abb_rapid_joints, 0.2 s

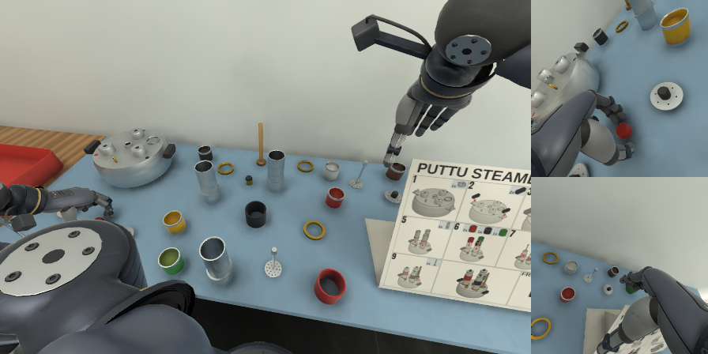R joints 111 14 -82 98 -105 96 -98, 508 35 308, 0 0 -100, 100 0 0, 96, tips 15 -12 123, 21 106 124, 4 106 125, -13 107 122, -28 104 102. L joints 76 141 -110 103 136 -37 -69, 125 626 23, 0 0 -100, -100 -1 0, 40, tips 15 -18 125, 24 -74 126, 6 -74 125, -10 -40 66, -21 -39 60. Torso joints 622. Base. Head 35 45. Camera 117 47 535, 58 41 -71, 57 -82 0
T_ROB_R: MoveAbsJ [111.2,13.5,-81.6,97.6,-104.6,96.4,-97.8], vmax, fine, tool0;
T_ROB_R: g_MoveTo 96.0;
T_ROB_R: Set_thumb [14.9,-12.0,123.1];
T_ROB_R: Set_index [21.1,105.6,124.2];
T_ROB_R: Set_middle [3.9,106.3,125.3];
T_ROB_R: Set_ring [-12.5,106.7,121.6];
T_ROB_R: Set_little [-28.1,104.3,102.2];
T_ROB_L: MoveAbsJ [75.5,140.5,-110.0,102.8,136.0,-37.0,-68.7], vmax, fine, tool0;
T_ROB_L: g_MoveTo 40.5;
T_ROB_L: Set_thumb [15.2,-18.2,124.7];
T_ROB_L: Set_index [24.1,-73.7,125.9];
T_ROB_L: Set_middle [6.3,-73.7,125.2];
T_ROB_L: Set_ring [-9.7,-39.9,65.8];
T_ROB_L: Set_little [-20.9,-39.1,59.7];
Set_torso [621.5];
Set_base [0.0,0.0,0.0];
Set_head [35.0,45.1];

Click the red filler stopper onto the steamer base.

T_ROB_L: MoveAbsJ [75.6,140.6,-110.2,102.9,135.8,-36.9,-68.8], vmax, fine, tool0;
T_ROB_L: g_MoveTo 29.4;
T_ROB_L: Set_thumb [15.2,-23.6,123.7];
T_ROB_L: Set_index [23.6,-70.6,125.4];
T_ROB_L: Set_middle [6.3,-71.4,124.7];
T_ROB_L: Set_ring [-9.7,-40.0,65.1];
T_ROB_L: Set_little [-20.8,-39.1,58.8];
